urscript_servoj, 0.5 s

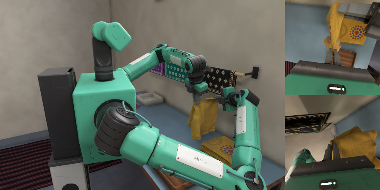R joints 63 20 -50 90 -74 58 45, 623 85 300, -3 95 -29, 8 -29 -95, 7. L joints 114 23 -94 112 99 -99 100, 498 63 304, 21 22 -95, 24 -96 -17, 6. Torso joints 608. Base. Camera 46 -747 637, 20 93 -31, 98 -22 -3
servoj([1.0941, 0.3522, -0.8703, 1.5783, -1.3002, 1.0044, 0.7933]) # right
rq_move(240) # right
servoj([1.9812, 0.3931, -1.6409, 1.9539, 1.7251, -1.7350, 1.7470]) # left
rq_move(242) # left
set_torso([0.608])
set_base([0.000, 0.000, 0.0000])

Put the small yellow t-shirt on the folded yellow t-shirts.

servoj([1.1137, 0.2839, -0.8743, 1.4331, -1.2856, 1.0234, 0.7035]) # right
rq_move(237) # right
servoj([1.9495, 0.4209, -1.6663, 1.8974, 1.6668, -1.7218, 1.6619]) # left
rq_move(239) # left
set_base([0.000, 0.000, 0.0002])
